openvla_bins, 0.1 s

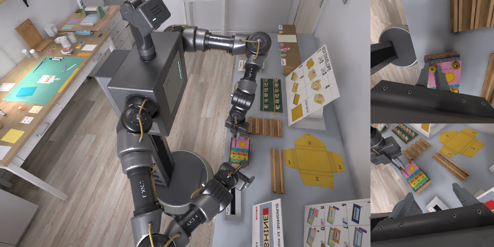R 239 203 889, 56 -2 83, 73 49 -48, 98. L 270 66 1112, 12 61 79, 82 39 -42, 17. Base. Camera 1018, -12 -61 -79

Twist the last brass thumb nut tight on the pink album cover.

128 128 128 128 128 128 228 128 128 128 133 153 160 23 128 128 128
